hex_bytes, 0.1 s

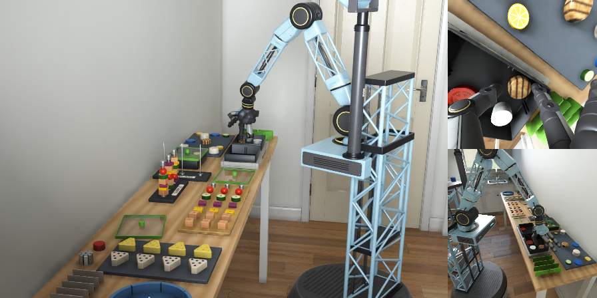R 104 757 2890, -9 97 23, -34 -25 91, 59, tips 0 -53 175, 30 126 155, 0 30 192, -30 126 155. Base. Camera 1688, 0 27 96, 100 0 0

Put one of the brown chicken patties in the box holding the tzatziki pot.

7FE8107F1800800800975800818807800800800800800800800800800800800800
